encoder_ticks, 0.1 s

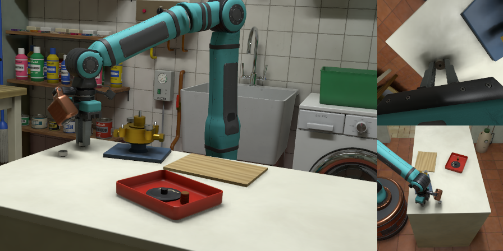R joints 19 -2 115 0 67 -10, 577 -179 20, 0 0 -100, 16 99 0, 23. Camera 1495 763 351, -83 -52 -21, -54 84 6
2265,2022,3357,2047,2812,1934,23

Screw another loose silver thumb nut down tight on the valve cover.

2265,2022,3356,2047,2814,1928,0
